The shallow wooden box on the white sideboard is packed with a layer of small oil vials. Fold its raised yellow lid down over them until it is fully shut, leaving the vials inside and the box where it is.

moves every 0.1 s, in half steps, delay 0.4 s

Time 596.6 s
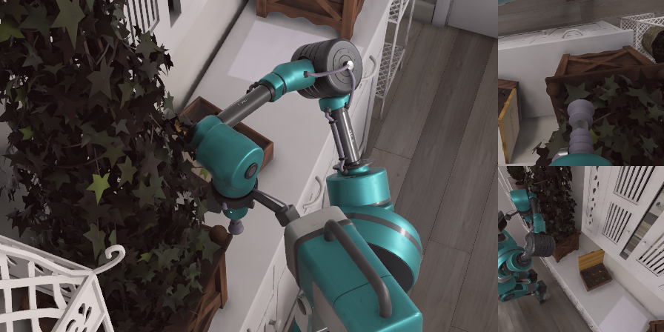C553 R490777426500600500474500404040e525748485

hold
R505504513495502502500
R509512535489506506500
R514522558482510512500
R516530577474514515500
R516534588472516514500
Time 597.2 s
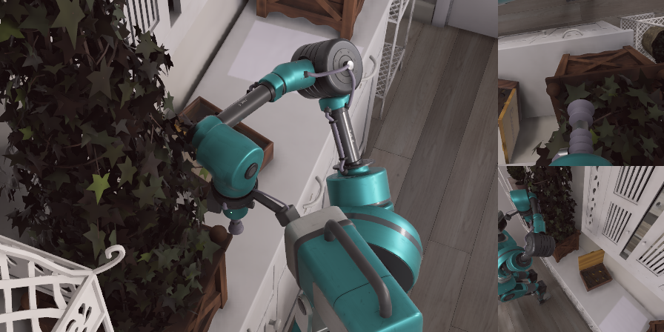C553 R490778426500600500473499404040e525748485

R512536591471516516500
R506538590471516516500
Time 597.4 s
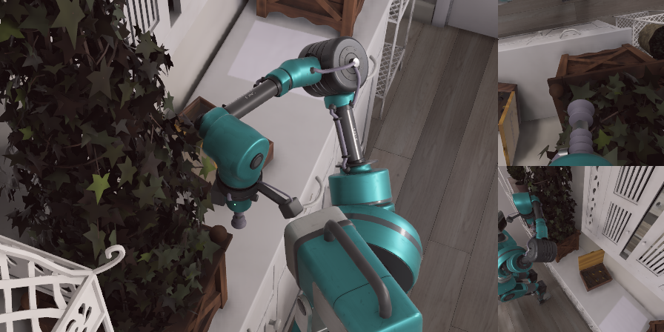C553 R491779431496600494471493405040e528751489

R502538590471516516500
R498538589471516516500
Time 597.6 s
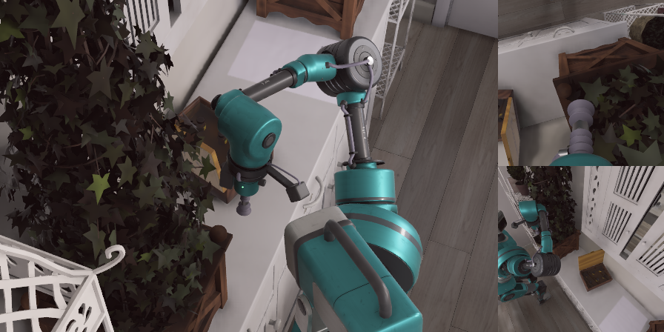C553 R493783440490598484466481408040e536760498

R493538589471518516500
R490540587471518516500
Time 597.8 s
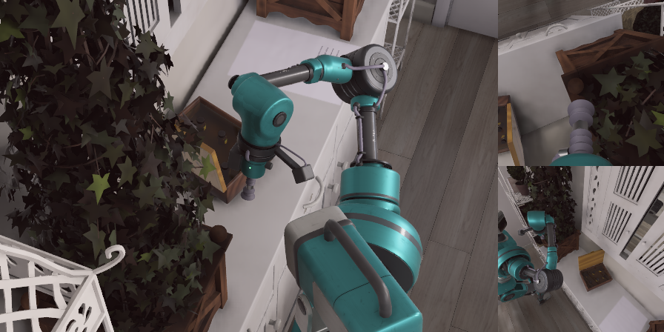C553 R494787450483595473462469413040e545772505

R487540588471516516500
R485542588471516516500
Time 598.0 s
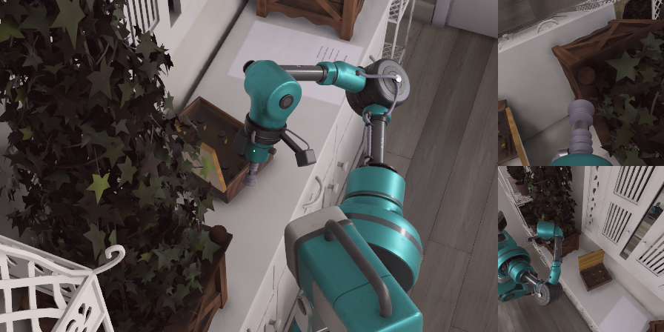C553 R494791460475590464459457420040e552786509

R482544586471516516500e536552483
R481546583471516516500
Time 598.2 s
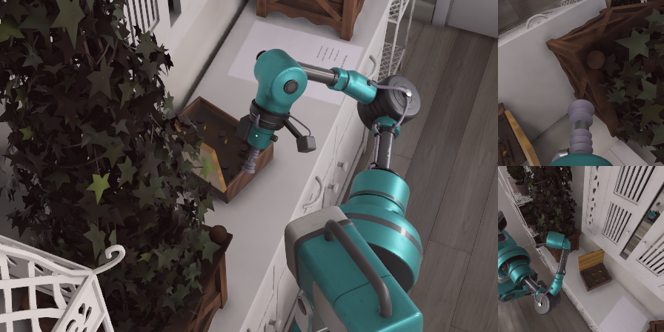C553 R493795470467584456457445428040e559798509

R480546581471518516500
R474548578471518516500
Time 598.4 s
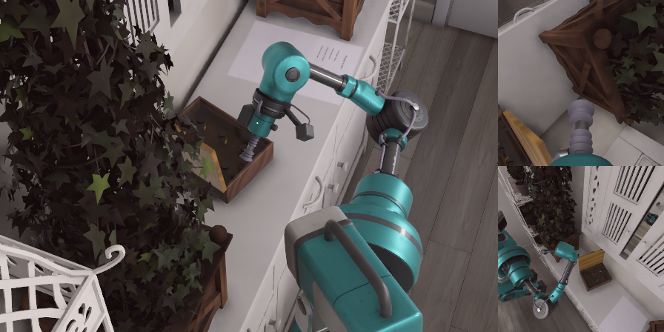C553 R492800480459576449457435438040e564807508

R472552577473516517500
R470556574473516517500
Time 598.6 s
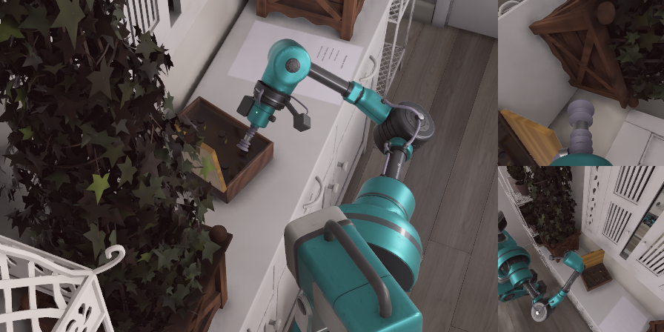C553 R490804487454569444457428446040e568813506

R467560569471518516500
R469554556474516515500
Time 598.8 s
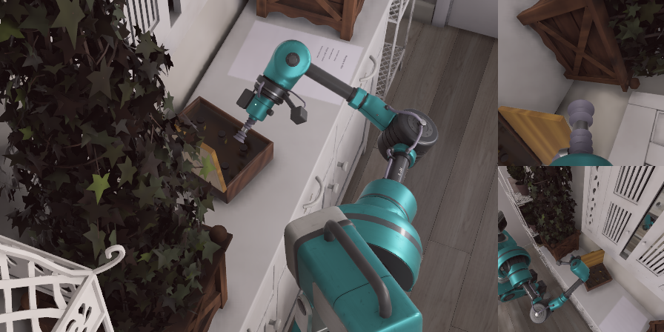C553 R487810498444557440459418460040e570817505

R473546541480512511500
R481530524489508506500e485514500
